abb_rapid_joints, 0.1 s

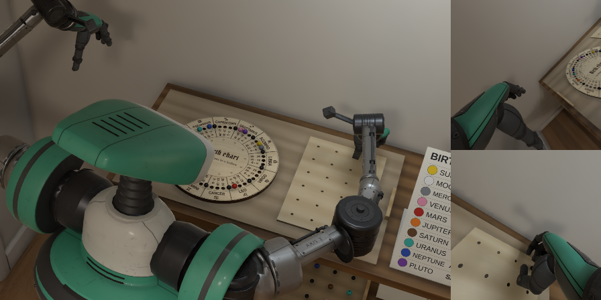R joints 97 32 -90 56 76 -51 23, 741 -215 47, 0 2 -100, 99 11 0, 11, tips 17 28 107, 17 66 108, 7 44 74, -10 40 66, -22 39 60. L joints 100 93 -53 116 91 -88 23, 431 397 287, 0 1 -100, -100 0 0, 96, tips 15 12 123, 21 -106 124, 4 -106 125, -13 -107 122, -28 -104 102. Torso joints 190. Base. Camera -614 -561 1414, 61 33 -72, 53 -85 5
T_ROB_R: MoveAbsJ [97.2,31.9,-90.3,55.7,76.1,-50.9,22.8], vmax, fine, tool0;
T_ROB_R: g_MoveTo 11.4;
T_ROB_R: Set_thumb [17.4,28.4,106.8];
T_ROB_R: Set_index [17.4,65.8,108.0];
T_ROB_R: Set_middle [6.6,43.8,73.6];
T_ROB_R: Set_ring [-9.9,40.1,65.9];
T_ROB_R: Set_little [-21.7,38.9,59.5];
T_ROB_L: MoveAbsJ [100.3,93.4,-53.0,116.1,91.3,-88.4,23.1], vmax, fine, tool0;
T_ROB_L: g_MoveTo 96.0;
T_ROB_L: Set_thumb [15.1,12.0,123.1];
T_ROB_L: Set_index [21.1,-105.7,124.2];
T_ROB_L: Set_middle [4.0,-106.2,125.3];
T_ROB_L: Set_ring [-12.5,-106.9,121.6];
T_ROB_L: Set_little [-28.1,-104.4,102.2];
Set_torso [189.8];
Set_base [0.0,0.0,0.0];

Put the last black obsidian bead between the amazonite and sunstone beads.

T_ROB_R: MoveAbsJ [95.8,31.6,-89.0,50.2,76.9,-50.0,20.0], vmax, fine, tool0;
T_ROB_R: g_MoveTo 11.3;
T_ROB_R: Set_index [17.4,65.8,107.9];
T_ROB_R: Set_middle [6.6,43.1,72.9];
T_ROB_R: Set_ring [-10.0,40.3,65.8];
T_ROB_R: Set_little [-21.1,39.6,58.8];
Set_base [0.0,-0.2,0.0];
